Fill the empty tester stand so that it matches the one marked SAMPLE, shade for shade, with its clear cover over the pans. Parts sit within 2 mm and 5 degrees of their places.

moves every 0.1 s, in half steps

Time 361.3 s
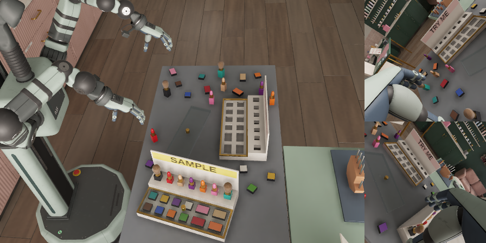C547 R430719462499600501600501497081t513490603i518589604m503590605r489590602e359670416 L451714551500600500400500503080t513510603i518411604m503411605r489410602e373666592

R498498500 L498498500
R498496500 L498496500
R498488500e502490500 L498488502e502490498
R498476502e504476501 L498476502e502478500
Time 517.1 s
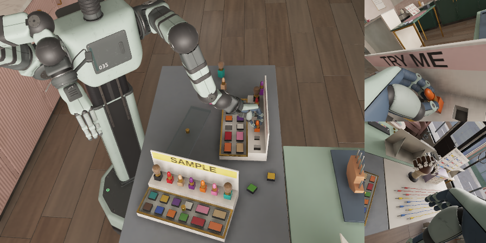C547 R421670413500600501553501415081t513490603i518589604m503590605r489590602e343621446 L543762484531591473427504432011t512473604i519448605m505450605r492464547e483657482

Lt500501500i500499500m500499500
Li500499500m500499500
Lt500502500i500498500m500498500
Lt500504500i500496500m500496500
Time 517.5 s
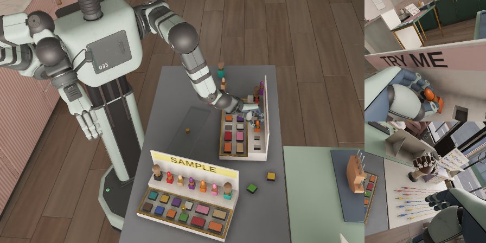C547 R421670413500600501553501415081t513490603i518589604m503590605r489590602e343621446 L543762484531591473427504432015t512475604i519447605m505448605r492464547e483657482

Lm500496500r500500501
Lt501503500m500496500r500501504
Lt501501500r500502505
L500494502r500502506
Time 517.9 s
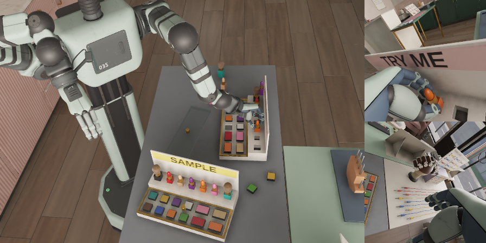C547 R421670413500600501553501415081t513490603i518589604m503590605r489590602e343621446 L543762484531591473427504432021t512478604i519444605m505444605r492466551e483657482

L500488502
L500476502r500500503
L499462504
L500444502
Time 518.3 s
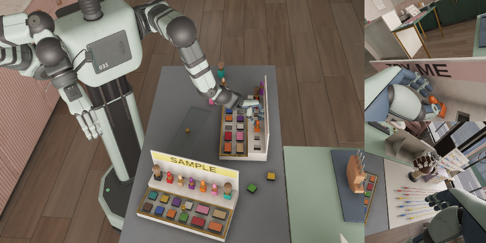C547 R421670412500600501553501415081t513490603i518589604m503590605r489590602e343621446 L543755484531591473427504432022t512478604i519444605m505443605r492466555e482653483

L498430502
L500416502502506502500
L502404500505514505500
L504400488507522507500e468420540
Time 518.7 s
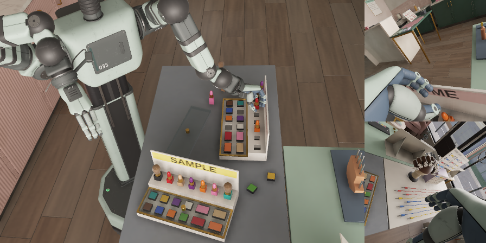C547 R421670413500600501553501415081t513490603i518589604m503590605r489590602e343621446 L543736484527593473422504438022t512478604i519444605m505443605r492466555e477636489

L506404473509528509500
L511422447511530510500
L514450423511530508500
L516478409511530508500
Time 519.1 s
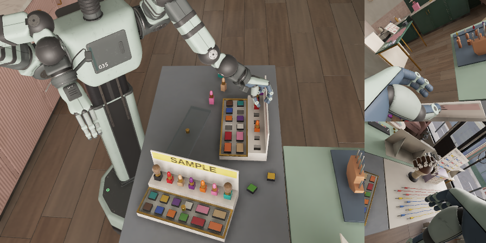C547 R421670413500600501553501415081t513490603i518589604m503590605r489590602e343621446 L545721470515596476410503457022t512478604i519444605m505443605r492466555e472626496

L517500401511530508500
L517522405509530505500
L516536411510530503500
L512552421512530504500
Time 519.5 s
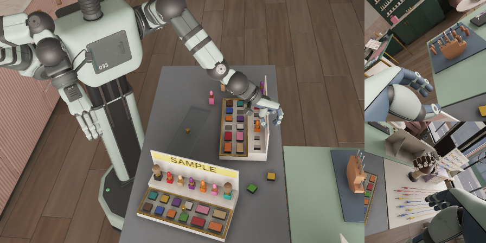C547 R421670412500600501553501415081t513490603i518589604m503590605r489590602e343621446 L548727449506598483402502479022t512478604i519444605m505443605r492466555e476635489

L511568431512530504500
L509582445512530504500
L507588459512530502500
L503594474510530499500
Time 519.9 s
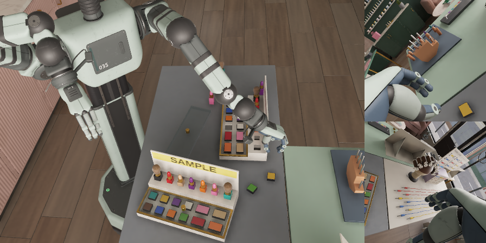C547 R421670412500600501553501415081t513490603i518589604m503590605r489590602e343621446 L550746437501600492400501502022t512478604i519444605m505443605r492466555e482653483

L502596486510530499500
L501588494510526499500
L500574498508520499500
L500560500504514501500
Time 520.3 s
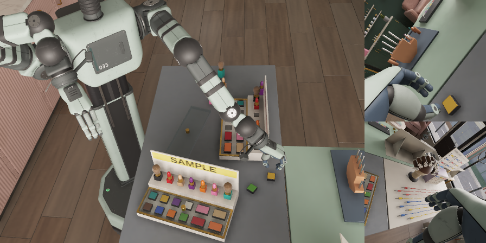C547 R421670413500600501553501415081t513490603i518589604m503590605r489590602e343621446 L550765436501600500402501520022t512478604i519444605m505443605r492466555e485670481

L499544504
L499524504
hold
hold
L498498502
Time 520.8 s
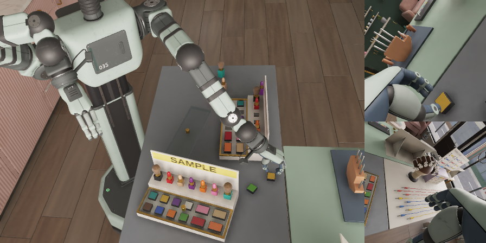C547 R421670413500600501553501415081t513490603i518589604m503590605r489590602e343621446 L550769436500600500402500521022t512478604i519444605m505443605r492466555e486676481

hold
L499502504t500503500i501497500m501497500
L499508504t500506500i501493500m501494500
L499516504t500507500i500493500m500493500
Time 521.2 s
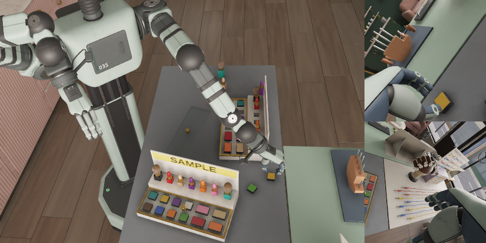C547 R421670413500600501553501415081t513490603i518589604m503590605r489590602e343621446 L550770436500600500402501521026t512480604i520441605m505441605r492466555e486677481

L497522504m500495500
L500522502
L500520502
L499516504
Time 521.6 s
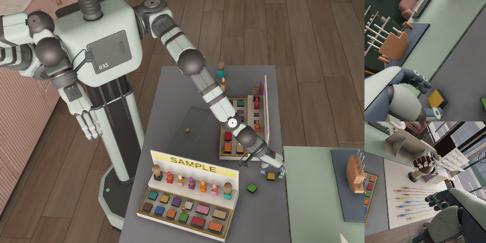C547 R421670412500600501553501415081t513490603i518589604m503590605r489590602e343621446 L551775436500600500402501521036t512485604i520436605m505436605r492466555e487682482

L497512504
L498506502
hold
hold
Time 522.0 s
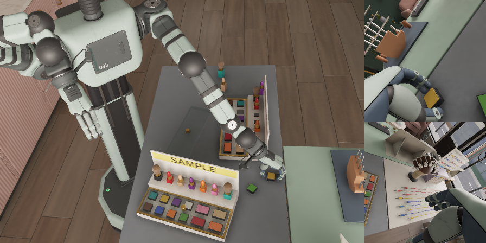C547 R421670413500600501553501415081t513490603i518589604m503590605r489590602e343621446 L550777436501600500402501521036t512485604i520436605m505436605r492466555e487684482

Lt500499500
Lt500495500i500503500m500504500
Lt500494500i500504500m500505500
Lm500505500
Lt500496500i500503500m500505500
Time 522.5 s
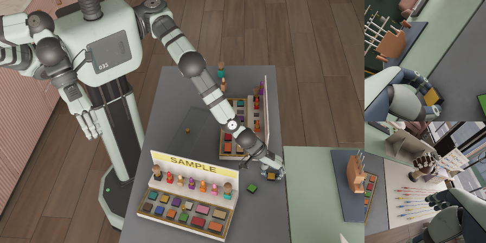C547 R421670413500600501553501415081t513490603i518589604m503590605r489590602e343621446 L550777436501600500402501521027t512480604i520440605m505441605r492466555e487684482

Lt500497500i500503500m500504500
Lt500501500i500503501m500500499
Li500503501m500499500
Lt501495499i500499500m500502499
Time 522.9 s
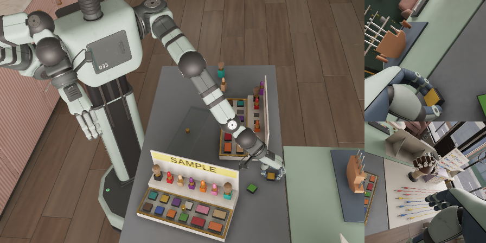C547 R421670413500600501553501415081t513490603i518589604m503590605r489590602e343621446 L550777436501600500402501521027t512481605i520442606m505441605r492466555e487684482

Lt501489498i500501499m500505499r500500498
Lt501486496i500503498m500507498
L500490502500502500500t501488497r500500497
L500476502500506500500i499505499
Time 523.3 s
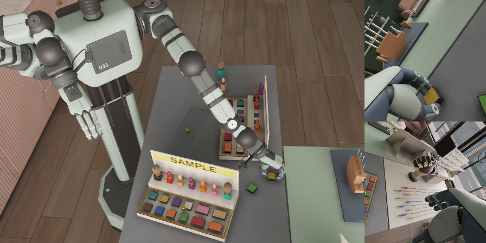C547 R421670412500600501553501415081t513490603i518589604m503590605r489590602e343621446 L550776436500600500403501523023t513478604i520441605m506442605r492466553e487683482

L499456504500512500500m499507498r500500498
L499440504500516500500t500490498r500500498
L497426506500520500500e490428499
L497412510500524500500i500505499r500500498e488420500
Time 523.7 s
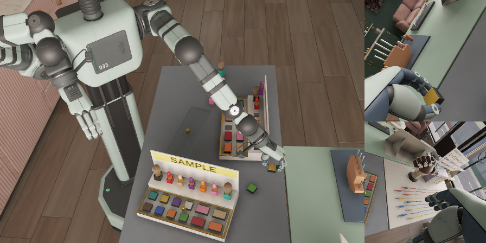C547 R421670413500600501553501415081t513490603i518589604m503590605r489590602e343621446 L550762436501600500407501536023t513478604i519442605m505442605r492466551e486670481

L496402516500528500500e489412509
L495400524500530500500r500499498
L491402535500528502500
L488408547500528502500
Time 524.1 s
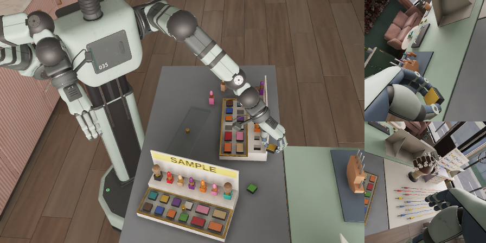C547 R421670412500600501553501415081t513490603i518589604m503590605r489590602e343621446 L548741442501600499417501555023t513478604i520442605m505442605r492465549e483649485

L486416559500530500500r500499498
L483426570500530500500
L479440582500530502500
L478456592502530502500
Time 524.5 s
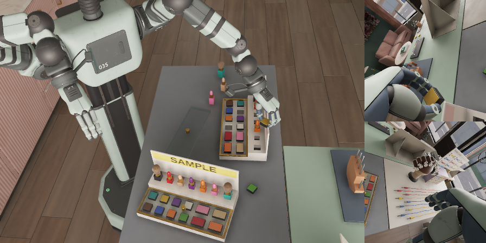C547 R421670413500600501553501415081t513490603i518589604m503590605r489590602e343621446 L544726458501600499432501573023t513478604i520442605m505442605r492464547e481632494

L477472598502530500500
L476486602500528500500e524470548
L474500602500528502500e536480549
L475512600502530502500e548490553
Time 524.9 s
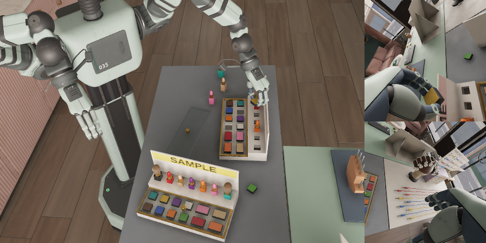C547 R421670413500600501553501415081t513490603i518589604m503590605r489590602e343621446 L539724480500600499449501586023t513478604i520442605m505442605r492464547e486624505

L477526600502532500500e560502552
L477538596500530500500
L478550590500530500500
L479560580502530500500
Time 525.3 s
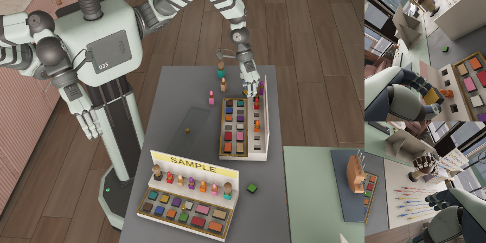C547 R421670413500600501553501415081t513490603i518589604m503590605r489590602e343621446 L534733500500600500470500595023t513478604i520442605m505442605r492464547e501626517

L480572572502530500500
L484580562500530500500
L487588551500530500500
L489590539500530500500
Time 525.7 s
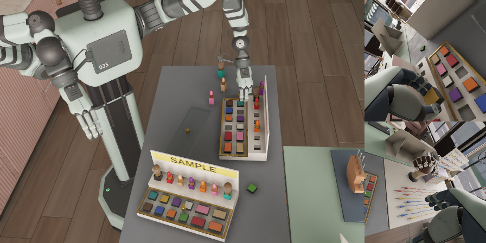C547 R421670413500600501553501415081t513490603i518589604m503590605r489590602e343621446 L531752513500600500493500600023t513478604i520442605m505442605r492464547e517641527

L490584529500526500500
L494572517500522500500
L495558509500518500500
L497544504500512500500
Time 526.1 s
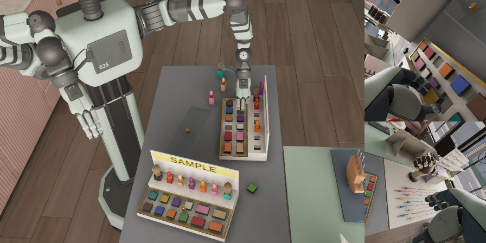C547 R422670413500600501553501415081t513490603i518589604m503590605r489590602e343621446 L531768516500600500509500600023t513478604i520442605m505442605r492464547e524657531

L498526502500508500500
L498508502
Lt499489497m501506498r500499500
L496498499
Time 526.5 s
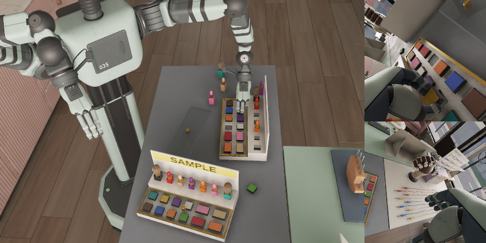C547 R421670413500600501553501415081t513490603i518589604m503590605r489590602e343621446 L531770516500600500511500599023t512478604i520442605m505442605r492464547e525661531

hold
L498502500500502500500
L500506502498508502500
L500508502
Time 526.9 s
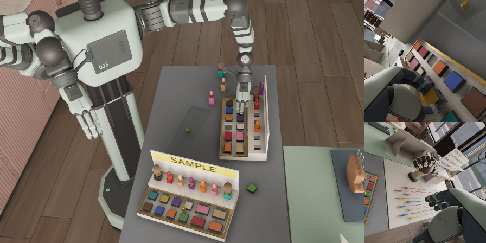C547 R421670413500600501553501415081t513490603i518589604m503590605r489590602e343621446 L531771516499600499514501599023t511478604i520442605m506442605r492463547e525662531

L498508502
L498506502
L498504502
L498504500t502489497m499506498
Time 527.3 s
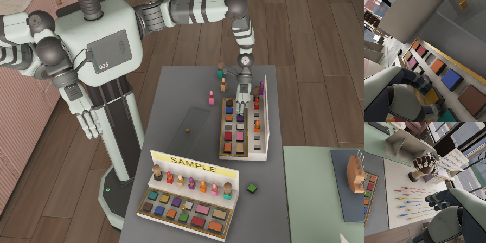C547 R421670413500600501553501415081t513490603i518589604m503590605r489590602e343621446 L531773516499600499514501599023t511478604i520442605m506442605r492463547e526664532

L498502500
L498502502
L496500501
hold
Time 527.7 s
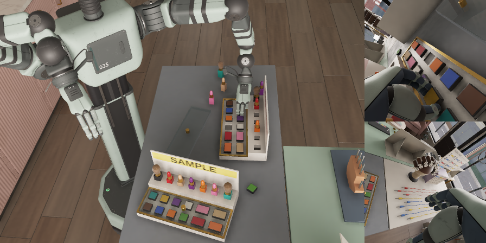C547 R422670413500600501553501415081t513490603i518589604m503590605r489590602e343621446 L531773516499600499514501599023t512478604i520442605m505442605r492463547e526665532

hold
hold
hold
hold
L494498499
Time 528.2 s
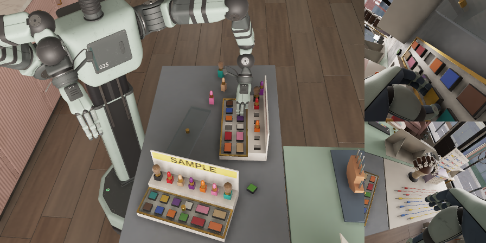C547 R421670413500600501553501415081t513490603i518589604m503590605r489590602e343621446 L531773516499600499514501599023t512478604i520442605m505442605r492463547e526664532

hold
hold
Lt501490498m500505499
Lt500496499i500502499m500502499
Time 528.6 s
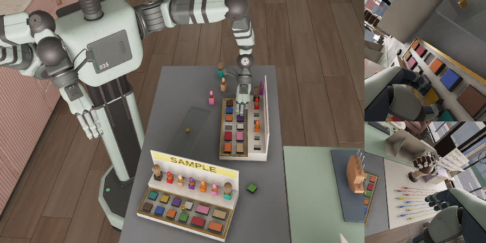C547 R422670413500600501553501415081t513490603i518589604m503590605r489590602e343621446 L531773516499600499514501599024t512479604i520442605m505442605r492463547e526664532

Lt500501500i500499500m500499500
hold
Li500499500m500499500
L498498500500502500500t500501500i500499500m500499500
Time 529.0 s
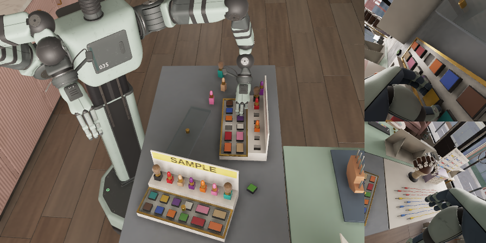C547 R421670413500600501553501415081t513490603i518589604m503590605r489590602e343621446 L530773516499600499515501599027t512480604i520441605m505441605r492463547e526664532

Lt500502500i500498500m500498500
Li500498500m500497500
hold
L496494501500498500500i500500501m500499500
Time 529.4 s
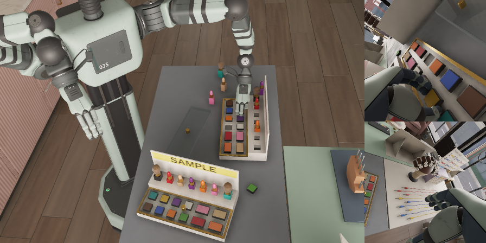C547 R421670413500600501553501415081t513490603i518589604m503590605r489590602e343621446 L530773516499600499515501599030t512482604i520439605m505439605r492463547e526664532

L496490499i500501500m500499500
L496484499500498498500t501501500i500501500r500501503
L496476501i500500499r500501504
L495468505501500496500i500499500r500501504
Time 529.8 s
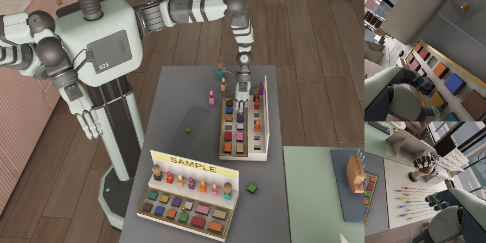C547 R421670413500600501553501415081t513490603i518589604m503590605r489590602e343621446 L530769516500600499514501599031t513483604i520439605m505438605r492464550e525661531

L492462515499502492500t500501500r500501505
L484458532498504488500r500501504
L477458553498504484500r500501504
L470464575497504479500
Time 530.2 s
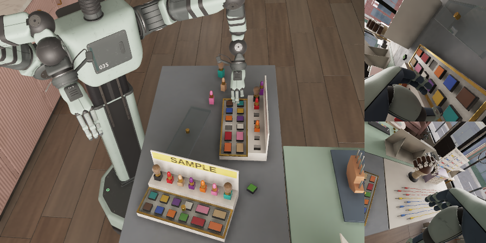C547 R421670413500600501553501415081t513490603i518589604m503590605r489590602e343621446 L527760525510599498517501599032t513483604i520438605m505438605r492466554e524654533

L464472590497504477500e505486569
L463480596497506477500e503488597
L463488596497506477500e500494609
L464494588497504479500e492502610
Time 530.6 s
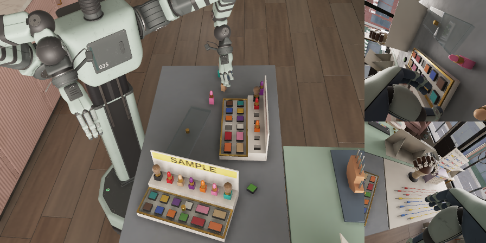C547 R421670413500600501553501415081t513490603i518589604m503590605r489590602e343621446 L520757546527596495520500598032t513483604i520438605m505438605r492466555e524652553

L468498574496504481500e488510593
L474502559498504486500e489514569
L480506544499504490500e489514553
L487506524501502494500e492510533
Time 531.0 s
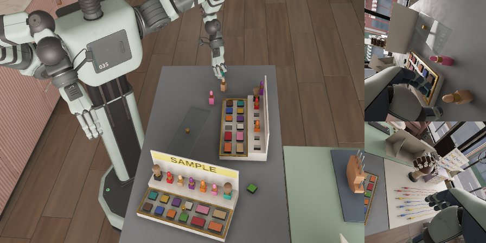C547 R421670413500600501553501415081t513490603i518589604m503590605r489590602e343621446 L515758557536593492523500597032t513483604i520438605m505438605r492466555e522654570

L493502509501500496500
hold
L498498502500500500500
hold
hold
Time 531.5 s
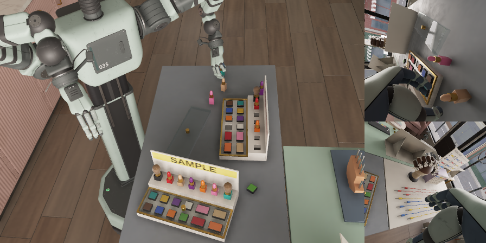C547 R421670413500600501553501415081t513490603i518589604m503590605r489590602e343621445 L515758558537593492523500597032t513483604i520438605m505438605r492466555e522655571

L500508500t500497500i500503500m500503500
L502520500t500496500i500502500m500501500
L500528500500500502500t500500501i501500500m500499500
L500532500t500499500i500501500m500501500
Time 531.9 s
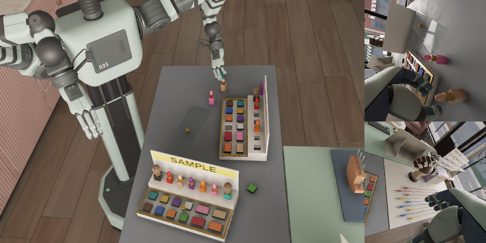C547 R421670413500600501553501415081t513490603i518589604m503590605r489590602e343621445 L515762558536593492523500597028t513481604i520440605m505440605r492466555e522658573

L498532502t500497499i500502500
L498528502t500499500i499500500m500499501
L496520499t500499500i500501500m500501501
L496512499t500497500i500501500m500501500
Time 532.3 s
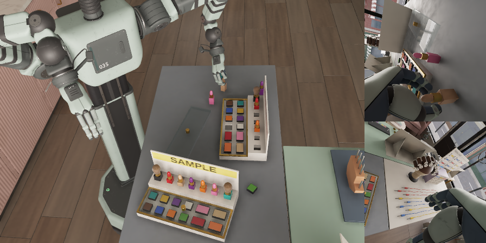C547 R421670413500600501553501415081t513490603i518589604m503590605r489590602e343621446 L515768558536593492523500597027t513480604i520441605m505439605r492466555e521662577

L498506500t500501500i501500500
Lt500501500m500501500
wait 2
Lt500498500i499502500m500502500
Lt500494500i499506500m500505500
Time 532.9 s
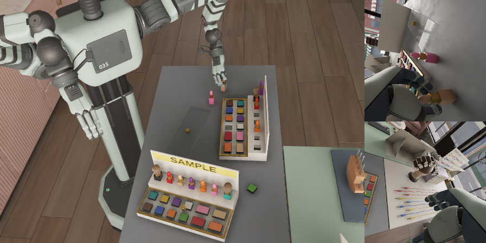C547 R421670413500600501553501415081t513490603i518589604m503590605r489590602e343621445 L516769558536593492523500597026t513480604i520441605m505442605r492466555e521663577

Lt500491500i500509500m500505500
Lt500496500i500505500m500505500
Lt500496500i500505500m500505500
Lt500499500i500501500m500501500
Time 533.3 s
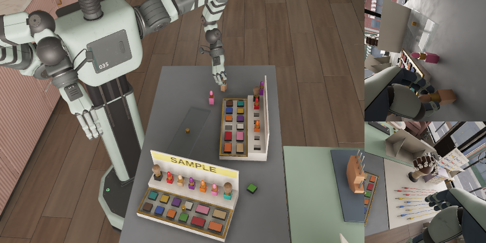C547 R421670413500600501553501415081t513490603i518589604m503590605r489590602e343621445 L516769558536593492523500597013t513474605i520448605m505448605r492466555e521663577

Lt500494499i499503499m500502499r500500499
Lt501490497i499505498m500503498r500500497
L498496502
L498484500500498500500t501490497i499506498m500505498
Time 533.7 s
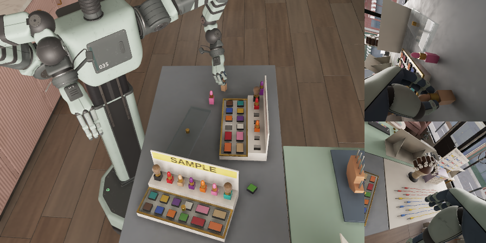C547 R421670413500600501553501415081t513490603i518589604m503590605r489590602e343621445 L516769558536593492523500597010t513471604i520449605m505448605r492466553e521663577

L498468498500496500500t501491497r500500498
L499452492500494500500r500500498
L504440484498494502500r500500498
L512430473498492502500t501490497r500500498
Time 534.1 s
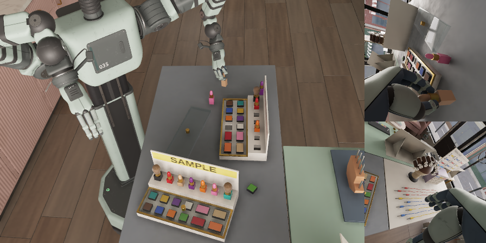C547 R421670413500600501553501415081t513490603i518589604m503590605r489590602e343621445 L516759556536593493519500598009t513471604i520449605m506449605r492466551e522655571

L521424460500490502500r500500498
L529428445500488502500r500499498e482422437
L535436432498488502500r500499498
L540448427498488502500
